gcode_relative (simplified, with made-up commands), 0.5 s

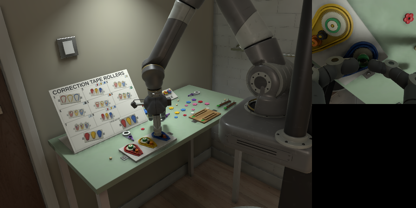R 476 100 36, 6 -7 -100, 67 -73 9, 13, tips 0 -20 158, 30 105 171, 0 16 160, -30 106 171. Base. Camera -177 801 569, 63 -67 -39, -75 -66 -7

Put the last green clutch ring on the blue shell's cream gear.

G91 G1 X0.7 Y-0.3 Z-13.4 A0.0 B0.0 C0.0 S0.0
